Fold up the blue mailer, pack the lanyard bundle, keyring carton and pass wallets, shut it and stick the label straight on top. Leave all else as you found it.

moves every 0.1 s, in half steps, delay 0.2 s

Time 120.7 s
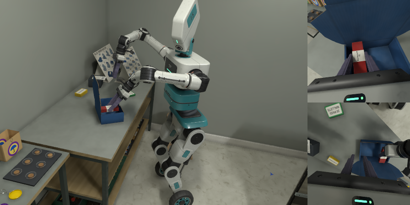C527 R443656639478597494528501404035e488590712 L440699590440577477464500593046e502613543

L502548500e497528513
L500532502e497514513
L500516500e499508506
hold
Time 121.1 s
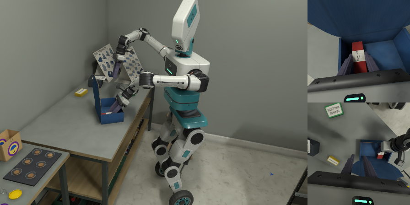C527 R443655639478597494528501404035e488590712 L440711589440577477464500593046e502620545

hold
hold
R461520526500504508540 L502502500500500500509
R420540553499510515540
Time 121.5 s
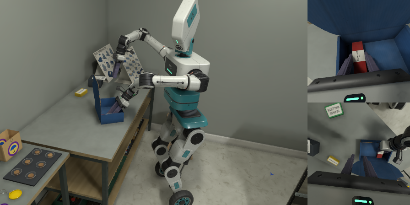C527 R443656639478597494528501404035e488590712 L440712590440577477464500593046e502620545

R409550564498512517540
R410550563498514517540
R412552563498516519540e504526517
R412554563498516519540 L498494500
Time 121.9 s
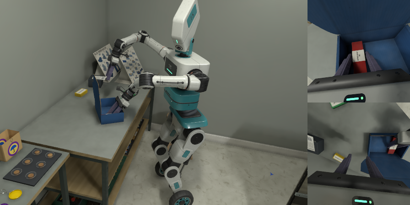C527 R427664650468594495521502402069e489595716 L441712590440577477464500593055e502620545

R410554559498518519540 L498464500
R408556553498520519524 L500432500
R407556548498522519500 L500418498
R403554542498524519500 L503420495
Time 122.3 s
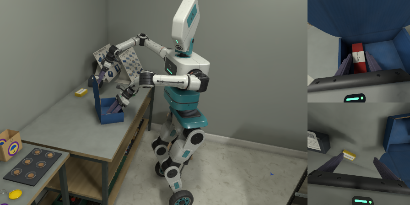C527 R405678665454589500506503400127e487603718 L441705590440577477464500593055e502615544

R400554537498526519500 L519434485
R399556533499528521500 L537450468e515452461
R400556531499532521500 L560464450
R410554526500532518500 L575476436
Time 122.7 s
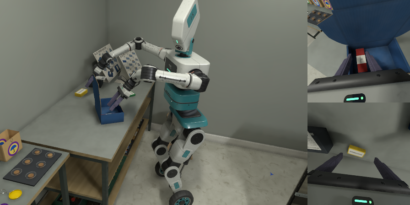C527 R386689673445583508489502401127e482608712 L444691587440577477464499593055e504608539

R444534514501520512500 L580482433
R480510503499506506500 L575484438
L548488461e521480468
L521496485
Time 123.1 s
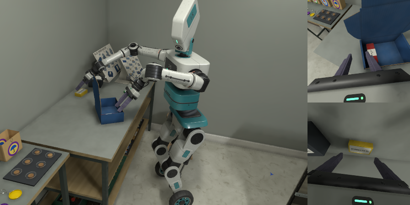C527 R371698678439577519471500404127e473617698 L461685573440577478464499593055e511598522

hold
hold
hold
hold
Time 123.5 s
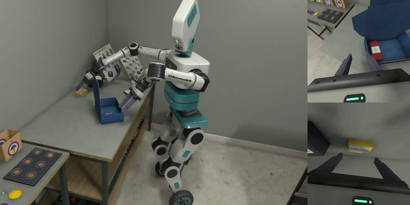C527 R371698678439577518471500404127e474617698 L464684571440577477464499593055e512597521

hold
hold
hold
L498502500
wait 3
